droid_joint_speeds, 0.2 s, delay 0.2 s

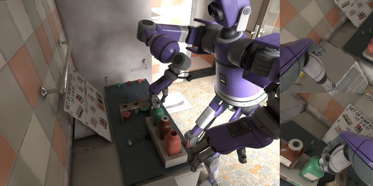R joints 127 21 -104 126 56 -90 112, 441 3 994, 5 -2 -100, 100 -9 5, 16, tips 15 30 124, 24 61 126, 6 62 126, -10 42 56. L joints 113 80 -64 95 99 -76 -12, 492 393 1124, 0 0 -100, -89 46 0, 96, tips 15 12 123, 21 -106 124, 4 -106 125, -13 -107 122. Torso joints 435. Base. Camera 744 548 1497, -30 -76 -57, -92 40 -5

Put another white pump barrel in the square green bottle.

[0.00, 0.00, 0.00, 0.00, 0.00, 0.00, 0.00, 0.80, -0.001, -0.026, 0.004, 0.001, 0.018, 0.003, 0.000, 0.019, 0.003, 0.000, 0.000, 0.000, 0.00, 0.00, 0.00, 0.00, 0.00, 0.00, 0.00, 0.00, 0.000, 0.000, 0.000, 0.000, 0.000, 0.000, 0.000, 0.000, 0.000, 0.000, 0.000, 0.000, 0.000, 0.000, 0.000, 0.00]
